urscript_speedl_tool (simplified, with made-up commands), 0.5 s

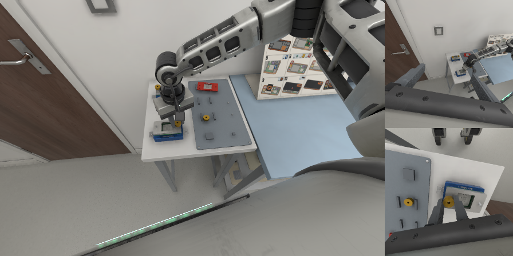R -54 405 297, 0 100 0, -87 0 -49, 24. L -311 -78 61, 17 58 80, 95 10 -28, 110. Base. Head -17 56. Camera 1331, 0 83 56, 100 0 0

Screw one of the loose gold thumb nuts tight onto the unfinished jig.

right: speedl(in_tool([0.000, -0.001, -0.001, -0.01, 0.00, 2.24]), a=5)
right: rq_move(255)
left: speedl(in_tool([0.000, 0.000, 0.000, 0.00, 0.00, 0.00]), a=5)
left: rq_move(0)
set_base([0.000, 0.000, 0.000])
set_head([0.00, 0.00])
